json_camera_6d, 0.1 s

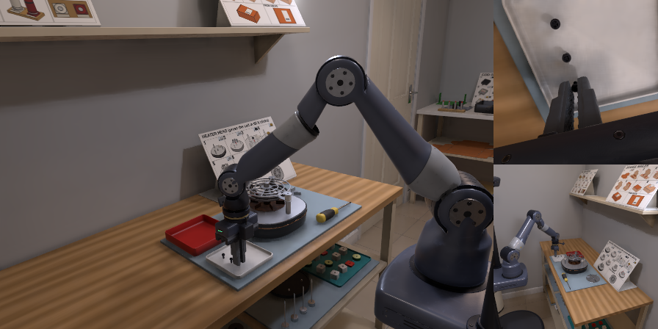R -20 251 936, 4 95 31, 70 -25 66, 8. Base. Camera 571, -5 -95 -31
{"arm": {"position": [-0.020, 0.251, 0.936], "rotation": [-0.708, -0.190, 0.680, 0.704, -0.251, 0.664], "gripper": 0.008}, "base": [0.000, 0.000, 0.000]}

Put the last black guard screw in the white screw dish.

{"arm": {"position": [-0.020, 0.254, 0.937], "rotation": [-0.708, -0.191, 0.680, 0.704, -0.251, 0.664], "gripper": 0.000}, "base": [0.000, 0.000, 0.000]}
